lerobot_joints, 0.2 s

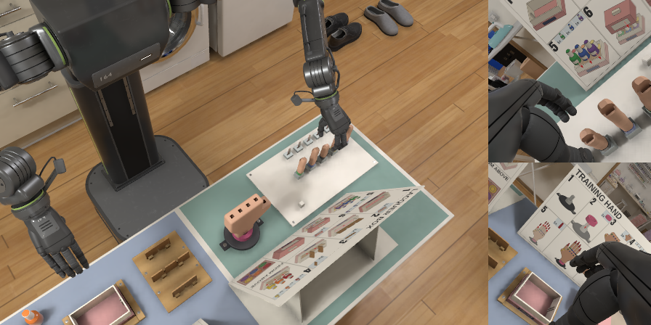R joints 127 81 -117 121 -105 67 -137, 480 -339 1045, 0 0 -100, 100 0 0, 81, tips 13 -10 103, 18 89 104, 3 90 105, -11 90 102, -24 88 86. L joints 103 69 -121 103 61 -43 49, 550 349 903, 0 0 -100, -100 0 0, 42, tips 13 -12 105, 20 -66 106, 6 -66 106, -8 -34 55, -18 -33 50. Torso joints 699. Base. Camera 921 -295 1880, -39 36 -85, 62 78 4
{"right_j1.pos": 126.7, "right_j2.pos": 81.2, "right_j3.pos": -117.2, "right_j4.pos": 120.6, "right_j5.pos": -104.9, "right_j6.pos": 66.6, "right_j7.pos": -137.5, "right_grip.pos": 100, "right_thumb_x.pos": 12.6, "right_thumb_y.pos": -10.4, "right_thumb_z.pos": 103.3, "right_index_x.pos": 17.8, "right_index_y.pos": 89.0, "right_index_z.pos": 104.3, "right_middle_x.pos": 3.3, "right_middle_y.pos": 89.6, "right_middle_z.pos": 105.3, "right_ring_x.pos": -10.5, "right_ring_y.pos": 89.9, "right_ring_z.pos": 102.2, "right_little_x.pos": -23.7, "right_little_y.pos": 87.8, "right_little_z.pos": 85.8, "left_j1.pos": 103.1, "left_j2.pos": 68.9, "left_j3.pos": -120.6, "left_j4.pos": 103.3, "left_j5.pos": 61.4, "left_j6.pos": -42.6, "left_j7.pos": 49.5, "left_grip.pos": 52, "left_thumb_x.pos": 12.6, "left_thumb_y.pos": -12.0, "left_thumb_z.pos": 104.8, "left_index_x.pos": 19.6, "left_index_y.pos": -66.5, "left_index_z.pos": 105.7, "left_middle_x.pos": 5.7, "left_middle_y.pos": -66.4, "left_middle_z.pos": 105.9, "left_ring_x.pos": -8.4, "left_ring_y.pos": -33.8, "left_ring_z.pos": 55.3, "left_little_x.pos": -17.7, "left_little_y.pos": -33.1, "left_little_z.pos": 50.1, "t1.pos": 699.1, "forward.pos": 0.0, "left.pos": 0.0, "turn_left.pos": 0.0}

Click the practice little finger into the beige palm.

{"right_j1.pos": 127.1, "right_j2.pos": 81.1, "right_j3.pos": -116.9, "right_j4.pos": 120.5, "right_j5.pos": -104.5, "right_j6.pos": 67.1, "right_j7.pos": -137.7, "right_grip.pos": 100, "right_thumb_x.pos": 12.5, "right_thumb_y.pos": -10.3, "right_thumb_z.pos": 103.3, "right_index_x.pos": 17.8, "right_index_y.pos": 89.0, "right_index_z.pos": 104.3, "right_middle_x.pos": 3.3, "right_middle_y.pos": 89.6, "right_middle_z.pos": 105.3, "right_ring_x.pos": -10.6, "right_ring_y.pos": 89.9, "right_ring_z.pos": 102.2, "right_little_x.pos": -23.7, "right_little_y.pos": 87.8, "right_little_z.pos": 85.8, "left_j1.pos": 102.5, "left_j2.pos": 67.3, "left_j3.pos": -124.8, "left_j4.pos": 101.9, "left_j5.pos": 57.9, "left_j6.pos": -38.3, "left_j7.pos": 53.4, "left_grip.pos": 52, "left_thumb_x.pos": 12.5, "left_thumb_y.pos": -12.1, "left_thumb_z.pos": 104.8, "left_index_x.pos": 20.0, "left_index_y.pos": -65.8, "left_index_z.pos": 105.7, "left_middle_x.pos": 5.6, "left_middle_y.pos": -65.7, "left_middle_z.pos": 105.9, "left_ring_x.pos": -8.5, "left_ring_y.pos": -33.9, "left_ring_z.pos": 55.4, "left_little_x.pos": -17.8, "left_little_y.pos": -33.2, "left_little_z.pos": 49.9, "t1.pos": 695.8, "forward.pos": 0.0, "left.pos": 0.0, "turn_left.pos": 0.0}
